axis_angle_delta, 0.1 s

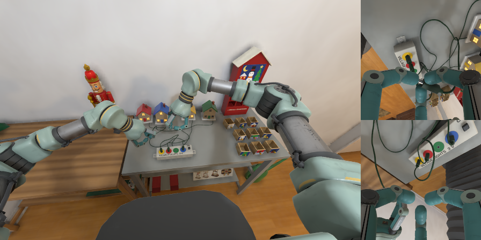R 510 -14 206, -20 42 -88, -94 -33 5, 16, tips 0 -18 131, 13 7 130, -13 7 130. L 509 100 152, 24 -39 -89, 94 33 11, 11, tips 0 14 132, 11 -6 131, -12 -6 132. Base. Camera 109 -9 639, 72 -8 -69, -11 -99 0

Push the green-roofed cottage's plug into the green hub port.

right position: 0.5 -2.3 1.7; rotation: 0.83 0.22 0.52 13.1; gripper: 2.2; thumb: 0.0 -0.2 0.2; index: 0.5 0.3 0.3; middle: -0.5 0.3 0.3
left position: -0.8 -5.4 1.1; rotation: -0.37 -0.63 -0.68 12.7; gripper: 0.0; thumb: 0.0 -0.4 -0.2; index: -0.3 0.1 -0.2; middle: 0.3 0.4 -0.2
base: 0.0 0.0 0.0
